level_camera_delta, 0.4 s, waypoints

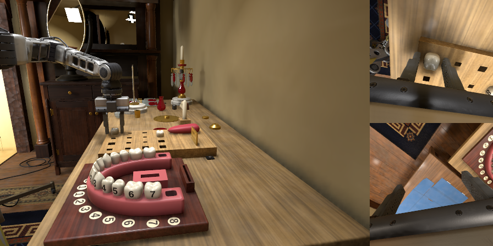R -328 11 202, 0 100 0, 46 0 89, 110. L -254 251 817, 0 100 0, 98 0 17, 42. Base. Camera 298, 0 26 97, 100 -1 0

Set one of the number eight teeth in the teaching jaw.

L500495500500500500459
